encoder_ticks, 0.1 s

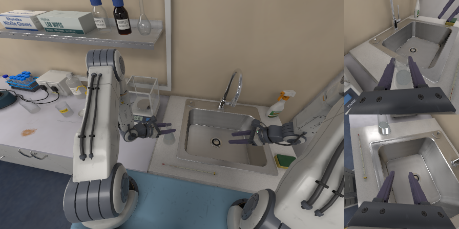R joints 31 46 122 70 44 15, 652 -226 134, 27 60 -76, 93 -38 3, 40. L joints 17 60 135 120 69 -15, 671 98 120, 58 -67 -47, -76 -65 0, 36. Torso joints 902. Camera 237 14 731, 65 12 -75, 18 -98 0
2404,2572,3431,2841,2547,2220,40,2238,2733,3583,3418,2833,1879,36,902

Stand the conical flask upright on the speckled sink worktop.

2365,2582,3529,2892,2497,2077,40,2238,2741,3578,3420,2833,1876,25,902
